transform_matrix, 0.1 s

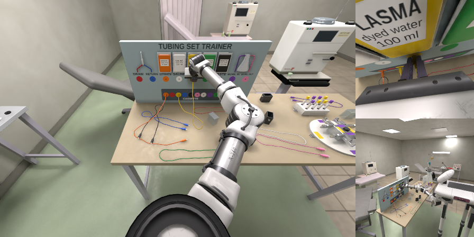R 1026 -96 209, 67 -1 -74, -2 -100 0, 11. Base. Head 0 45. Camera 252 0 624, 71 0 -71, 0 -100 0
matrix: 0.744 -0.020 0.668 1.026 -0.017 -1.000 -0.011 -0.096 0.669 -0.003 -0.744 0.209; gripper: 0.011
base: 0.000 0.000 0.000
head: 0.001 0.786

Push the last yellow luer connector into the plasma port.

matrix: 0.743 -0.020 0.669 1.024 -0.018 -1.000 -0.011 -0.096 0.669 -0.004 -0.743 0.210; gripper: 0.032
head: 0.003 0.786
